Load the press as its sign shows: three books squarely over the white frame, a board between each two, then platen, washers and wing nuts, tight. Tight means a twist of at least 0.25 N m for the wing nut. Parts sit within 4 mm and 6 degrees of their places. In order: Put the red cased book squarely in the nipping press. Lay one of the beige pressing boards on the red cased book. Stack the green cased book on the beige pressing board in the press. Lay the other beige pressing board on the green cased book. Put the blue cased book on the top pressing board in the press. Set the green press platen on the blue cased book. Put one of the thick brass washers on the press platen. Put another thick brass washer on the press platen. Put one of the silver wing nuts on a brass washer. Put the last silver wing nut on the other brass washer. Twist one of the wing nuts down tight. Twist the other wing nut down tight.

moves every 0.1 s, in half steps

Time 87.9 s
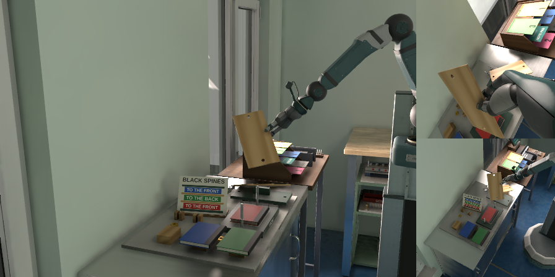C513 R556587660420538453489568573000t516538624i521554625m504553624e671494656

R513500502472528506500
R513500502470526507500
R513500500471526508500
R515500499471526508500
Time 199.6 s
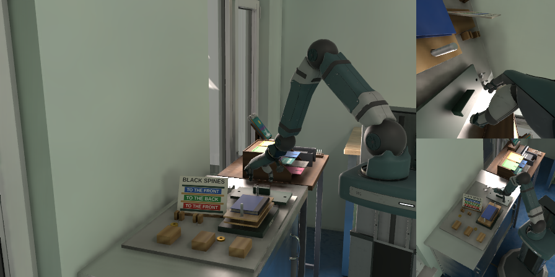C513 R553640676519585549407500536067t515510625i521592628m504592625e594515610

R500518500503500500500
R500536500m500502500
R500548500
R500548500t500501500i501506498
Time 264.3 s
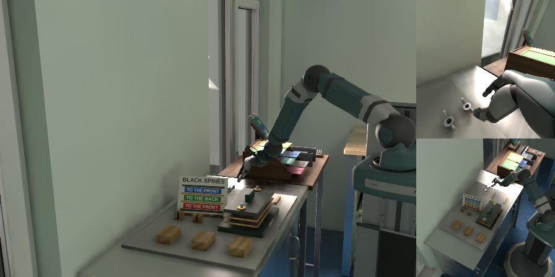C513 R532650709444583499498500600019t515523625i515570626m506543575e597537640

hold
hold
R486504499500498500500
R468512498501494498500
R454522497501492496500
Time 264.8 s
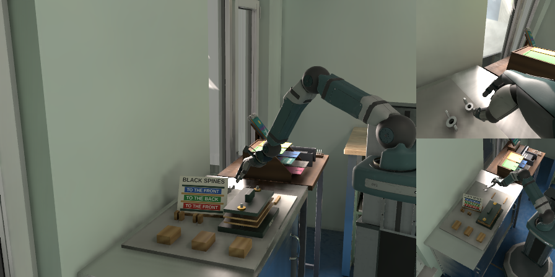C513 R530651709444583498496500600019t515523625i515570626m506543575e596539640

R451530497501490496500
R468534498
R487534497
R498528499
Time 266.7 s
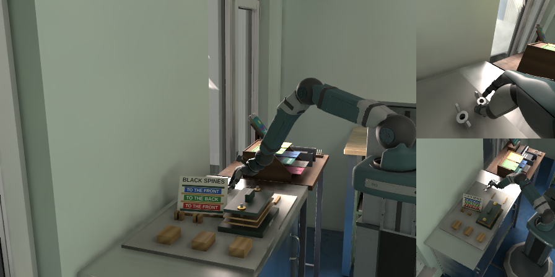C513 R523660708446584496492500600011t517531625i515570626m506544575e591548641

Rt498506499
Rt498505500
hold
Rt498505500
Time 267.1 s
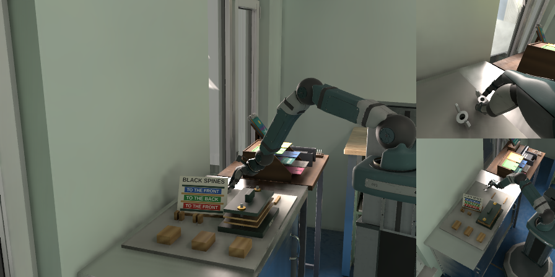C513 R523660708446584496492500600006t517535625i515570626m506544575e591548641

Rt498506499
Rt498507499
Rt498503499i500497499
Rt499506497i501492498m500500499
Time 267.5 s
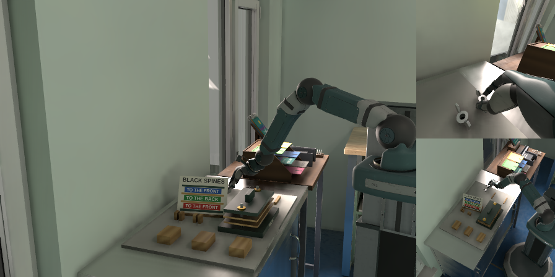C513 R523660708446584496492500600004t517538625i515570626m506544575e591548641

Rt499509496i501489497m500500497
R502500501t499510496i501488497
R501492498t499510497m500500497
R500478500t500511496i502487497m500500497
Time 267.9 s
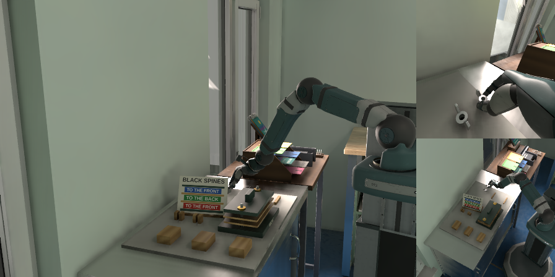C513 R523659709446584496492500600002t516539624i515568625m507544571e592548641

R500460500t500509498i501490498m500500497
R504448488t500506499i501494499m500500497
R512436469500498500500m500500497
R520438445500496500500t501506498m500500497
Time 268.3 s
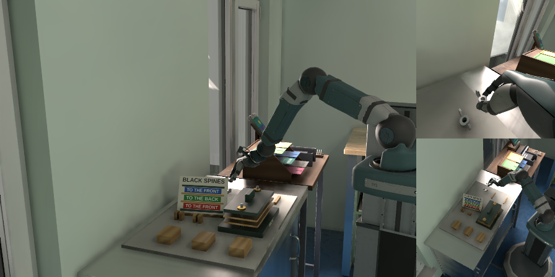C513 R525648705446584496491499600003t516538625i515568625m507544568e594538639

R529452424500494500500t501507498i501493499m500500497
R533464409498494499500t501508497i501491498m500500497
R534468405498494499500t501509497i501490498
R534468402500492500500t501511496i501489497m500501498
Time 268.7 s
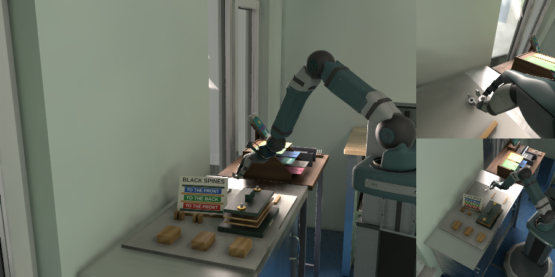C513 R532640687446584493487500599003t516538625i515568625m507544564e597524631

R534468402500492500500t502512496i502487497
R534468402498492499500t502513495i502486496
R534468402498492499500m500500499
R534470402500490500500
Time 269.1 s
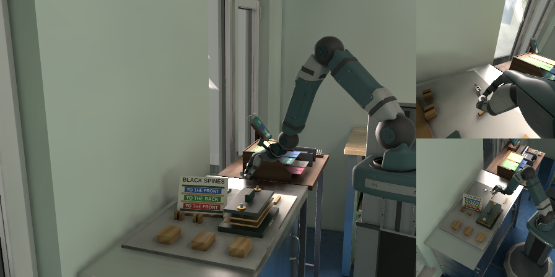C513 R539634667446584490481500598003t517539624i515568625m507545563e601512621

R532470401500490500500i502487497
R531470405498490499500
R528472413498490499500
R520486432500492500500
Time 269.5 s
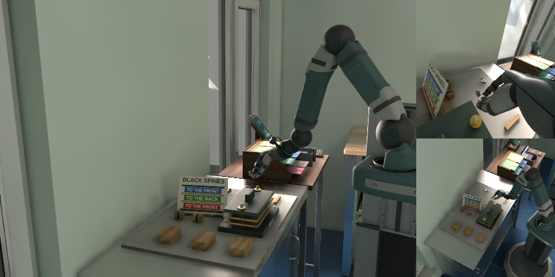C513 R546628649447584487475499597002t517539624i515568625m507545563e607503611

R512510459500494500500
R502520481t501511496i502488497
R498514493t500506498i501492498
Rt500505499i500494499m500500501
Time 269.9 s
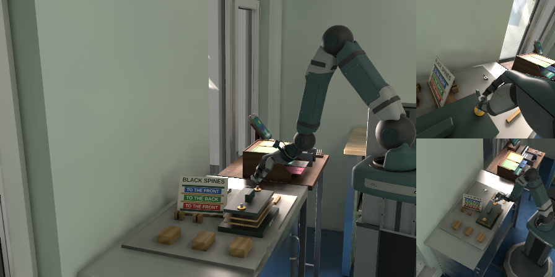C513 R547630646448584485473500596003t517538624i515568625m507545563e605504610

hold
Rm500500502
hold
hold
hold
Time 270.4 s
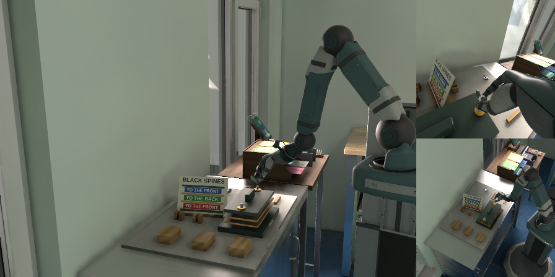C513 R547630645448584485473500596003t517538625i514568626m507545565e605504610

R497508500502498501500
R496516499506496502500
R496518499
R497516500
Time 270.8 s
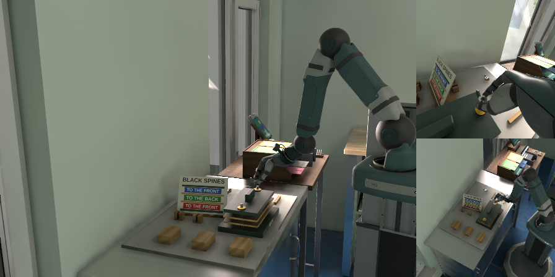C513 R546633645447584487471497596003t517538625i514568626m507545565e603506612

R500514500
R502514501
Rt500507497i501492498
R501508498t500508497i502491498
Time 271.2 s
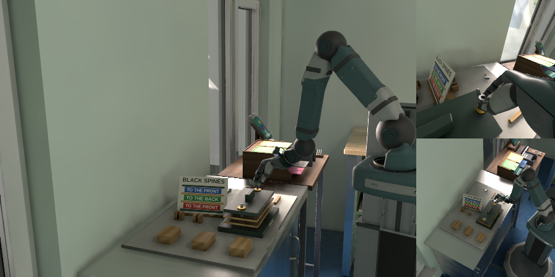C513 R546635646447584487471497596003t518539625i514569626m507545565e601508614

R501504498t499509497i502489497m500500499
Rt499509497i502488497
Rt499510497i502486497m500500498
Rt499512496i502486496
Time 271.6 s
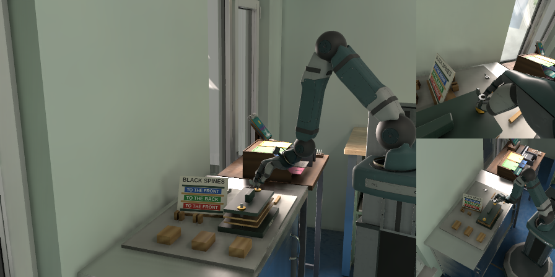C513 R546635646447584487471497596002t518539624i515568625m507545564e601508614

hold
hold
R501496498
R501490498
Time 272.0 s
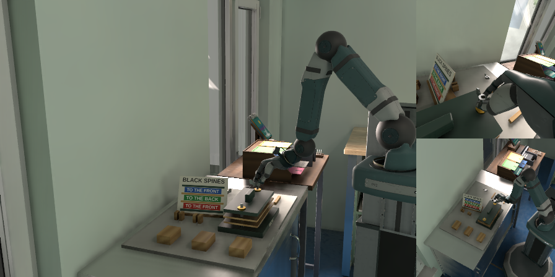C513 R546635646447584487471497596002t518539624i515568625m507545563e601508613

R500484500
R500484500t499509497i501490498m500501500
Rt500505498i501494499
Rm500500501
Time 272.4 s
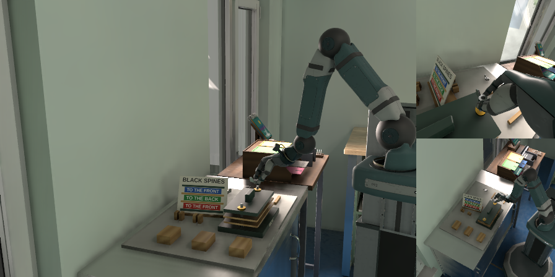C513 R546632645447584487471497596003t516538624i515568625m507545563e603506612

Rm500499502
hold
hold
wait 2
R501500498500500503500
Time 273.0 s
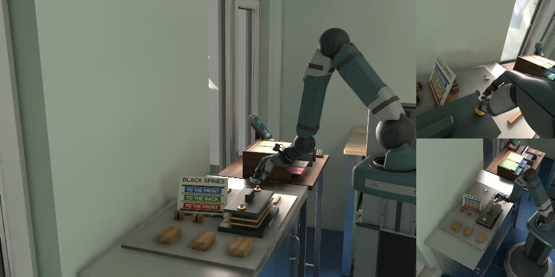C513 R546632645447584487471497596004t516538624i515568625m507544565e603506612

R502500497501502506500
R504502495501502506500
R504502495501502506500
R504502495502502507500
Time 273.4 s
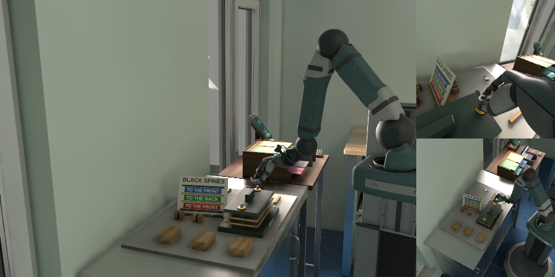C513 R547633645444582488473495596004t516538624i515568625m507544565e602507613

R504502495501502508500
R502504494499502507500
R501502496499502507500
R502502497501502506500
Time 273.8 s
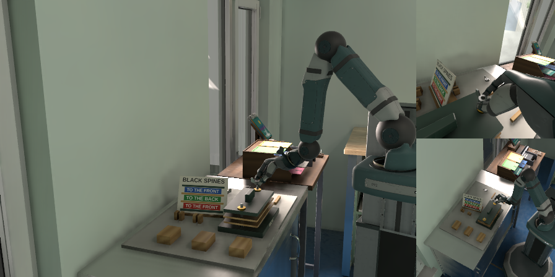C513 R547633644440579489475494596004t516538624i515568625m507544565e600508614

R502502497501502506500
R502502497
hold
Rt502507498i500494499m500500501
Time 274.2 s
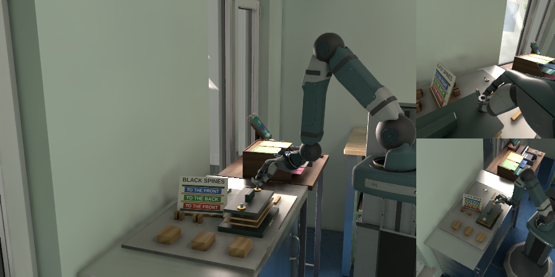C513 R547633643437577490476493597004t516538624i515568625m507544565e599509614

hold
hold
hold
hold
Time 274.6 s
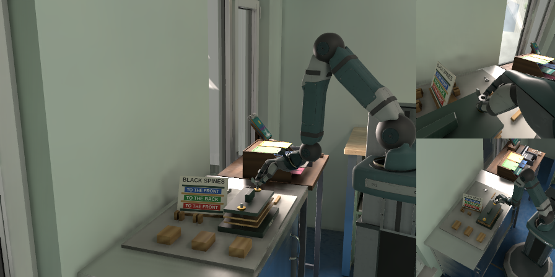C513 R547633643438577490475493597003t517538624i515568625m507544565e599509614

R500508500
R500516500
R499518502
R500516500
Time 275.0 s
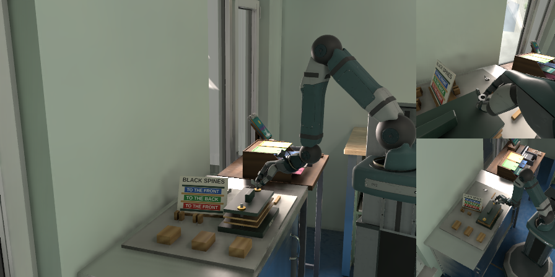C513 R547636644437577490475493597003t518538624i515568625m507544565e598512616

R500510500t499505499
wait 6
Rt500503499i501496499
Rt500499500i500499500
Rt500498500i500502500
Rt500496500i500504500
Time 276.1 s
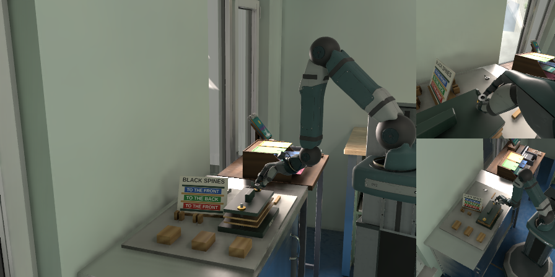C513 R547637644438577490476493597006t517536625i515570626m507544565e597513616

Rt499483500i500511500m500500502
Rt499481500i500514500m500499505
R500500500i500507500m500500506
Ri500498500m500500506
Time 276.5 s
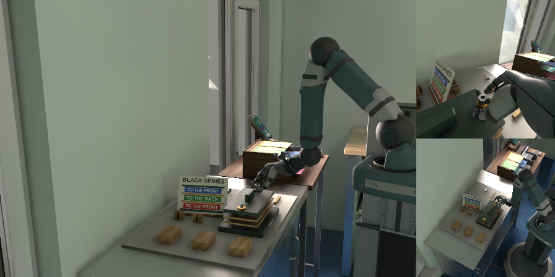C513 R547637643438577490476493597029t516519625i515581626m507544571e597513616

hold
Rt499499500m500500503
R500490500
R500472500
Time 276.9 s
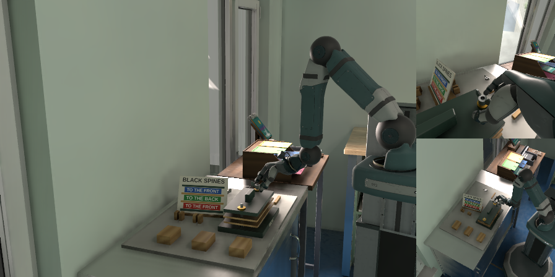C513 R547636644438577490476493597028t515517625i515577626m507544574e597512616

R496452502
R491436505
R487436507
R485448509
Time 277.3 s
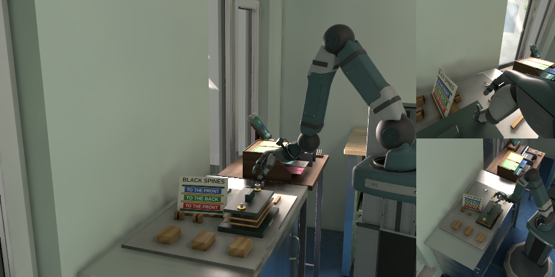C513 R545624645437577490475493597028t515517625i515577626m507544574e606503609

R489468507
R493486505
R497496500
hold
hold
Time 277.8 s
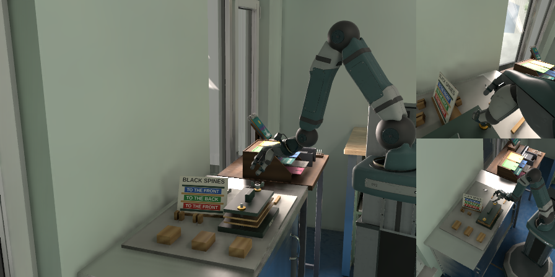C513 R544621645437577490475493597028t515517625i515577626m507544574e609501607

hold
R496508518500502500500t500506500i500494500
R490518538500506500500
R482530562497510500500
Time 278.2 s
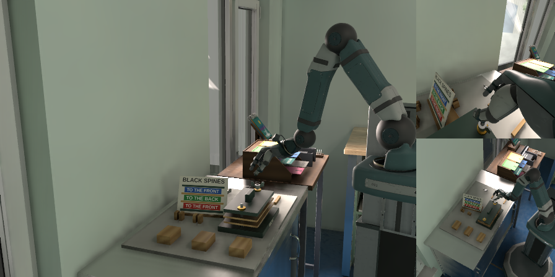C513 R543623650437577491478493597021t515521625i515572626m507544574e607502609

R478538580497512500500t500505499i501495499
R477542591497514500500t500501500i500499500
R478544597497514500500
R476544598496514499500t500499500i500501500
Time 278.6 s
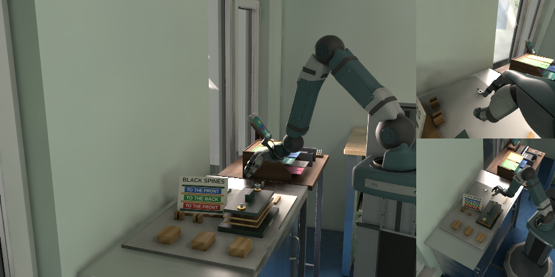C513 R537632669437577495487496599019t515523625i515570626m507544574e601511620

R476544598496514499500
R478544600497512500500
R478546600497512500500
R480544594497510500500
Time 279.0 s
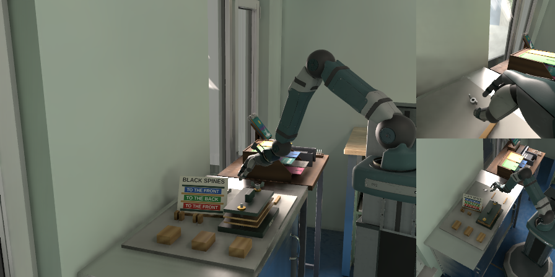C513 R532641688436577498495499600019t515523624i515570625m507544574e597523630

R483540583499510502500
R491538557
R498534529500504500500
R501522508
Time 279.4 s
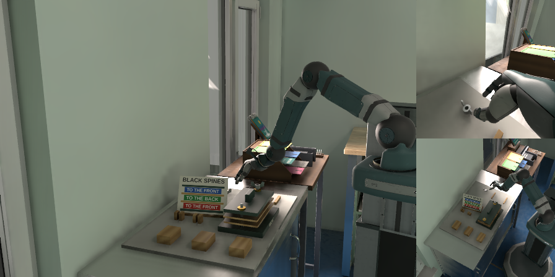C513 R530649698436577499499500600019t515523624i515570625m507544574e595534636

hold
R502500501
hold
R502500501500500500500
hold
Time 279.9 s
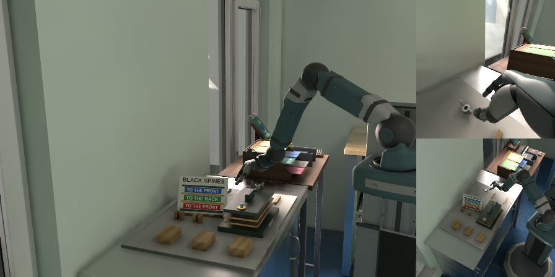C513 R530649698436577500499500600019t515523624i515570625m507544574e595534637

hold
R484506498500498500500
R464512497501494498500
R447522497500492497500
R442528496500492497500
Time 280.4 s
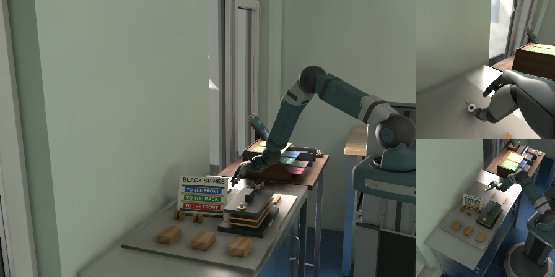C513 R524652698437577498496500600019t515523624i515570625m507544574e592538637

R461536498
R483538499500498500500
R496534499
R501524498
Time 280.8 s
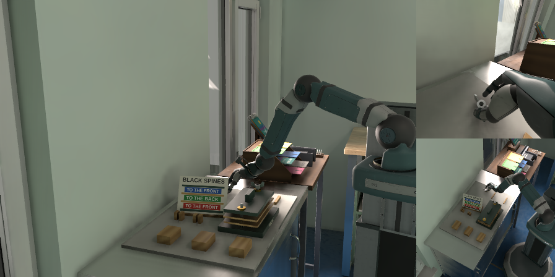C513 R519659698437578496493500600019t515523624i515570625m507544574e588546638

R500512500
hold
hold
hold
Rt498500500
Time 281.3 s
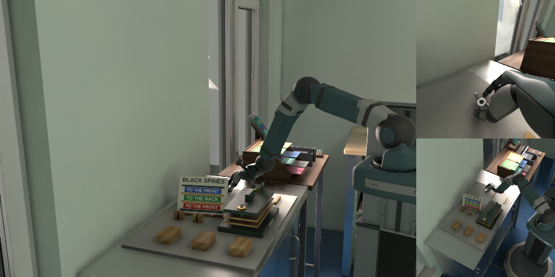C513 R518660698437578496493500600019t516523624i515570625m507544574e588547638

hold
hold
Rt499505500i500496500
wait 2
Rt499505500i500496500
Rt499505500i500496500
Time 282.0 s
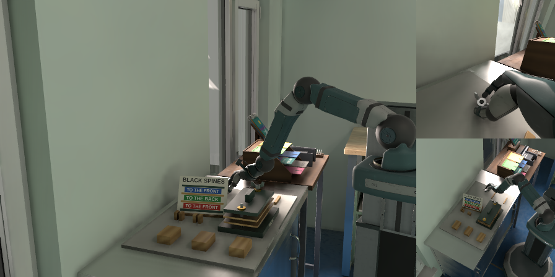C513 R518660698437578496493500600013t517527625i516567625m507544574e588547638

Ri500495500
Rt498505500i500495500
Rt498505500i500495500
Rt498506500i500494500
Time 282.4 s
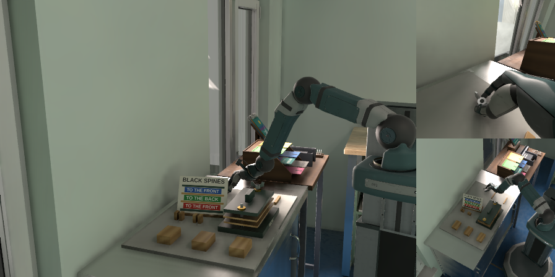C513 R518660698437577496493500600008t517531625i516563626m507544574e588547638

Rt499504499i500496499
Rt499509497i501491497m500500498
Rt500513495i502487495m500500497
R501502498t500514495i502487495
R503492500t500515495i502486495m500500497
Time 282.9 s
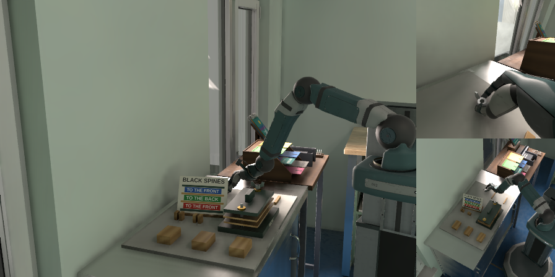C513 R518660698437578496493500600005t517532625i516561625m507544572e588547638

R503476500i502486496m500500497
R500454500t500510497i502490497m500500497
R500432500t500507498i501493498m500500497
R500412500m500500497
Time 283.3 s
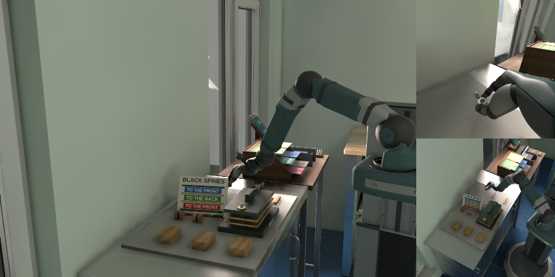C513 R519652698437578496493500600006t516532624i516562626m507544569e590540636

R500396497m500500497
R499388492500498500500m500500497
R503394474
R504404452500494500500t500509498i501491498
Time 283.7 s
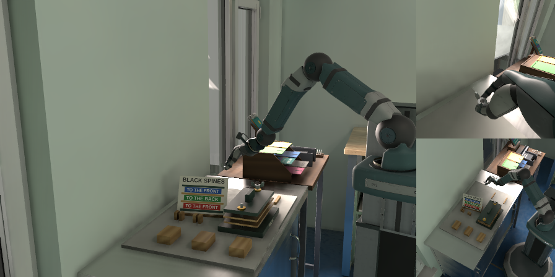C513 R519630696437578496493500600006t516532624i515562625m507544565e596524629

R507426427500492500500t500508498i501492498
R508452405498488499500t501509498i502491498
R508478392498486499500t501510497i502489497m500501499
R507496387500486500500t501512497i502488496
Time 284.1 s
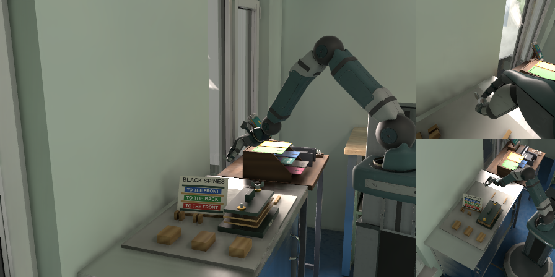C513 R521619678438578491486500599006t516532624i516562626m507544565e601511619

R509504385500484500500t502513496i502487495m500501498
R509506385500484500500t502514496i502485495
R507506384498482499500i502486496
R507506384498482499500
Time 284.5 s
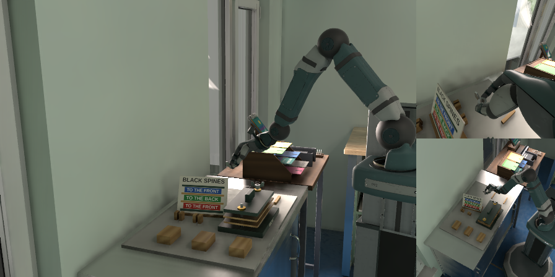C513 R524620655439578485475499597006t516532625i516561625m507545563e602506610

R507504384498482499500
R509504385500480500500
R509506385500480500500
R509506385500478500500
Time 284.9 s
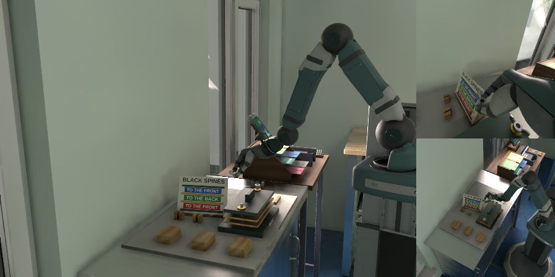C513 R526621632442578476462499592006t516533625i516562626m507545563e602502602

R508506382498478499500
R508504382498476499500
R508512392499478502500
R507530407499480502500
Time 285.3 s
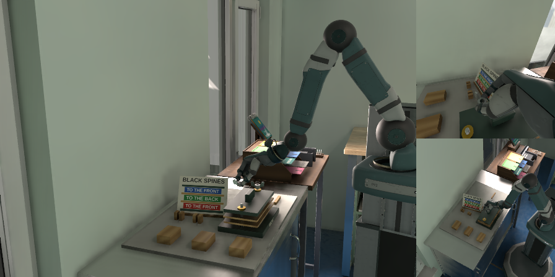C513 R528622609446578468448500585006t516533625i516562626m507545563e602501594

R503542434498486499500
R499544466498492499500t502512496i502488496
R497534488t501508498i501492498
Rt501507498i501493498m499500501
